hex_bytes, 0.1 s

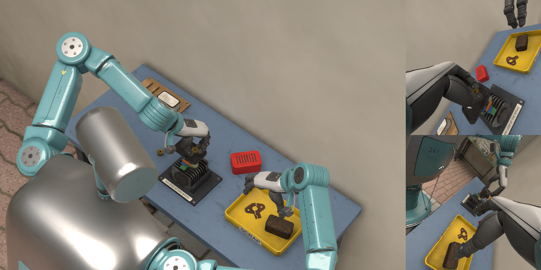R 178 1498 975, -1 100 0, -76 -1 65, 96, tips 15 -11 123, 21 104 124, 4 104 125. L -6 1514 1158, 0 100 0, -89 0 -45, 12, tips 17 -34 124, 22 -59 125, 4 -61 125. Base. Camera 1680, 1 78 63, 100 -1 0

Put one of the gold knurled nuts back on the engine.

8008008008008008000008008008008008008008008008008008098007F6801A23FF8800800800800800800800800800800800800
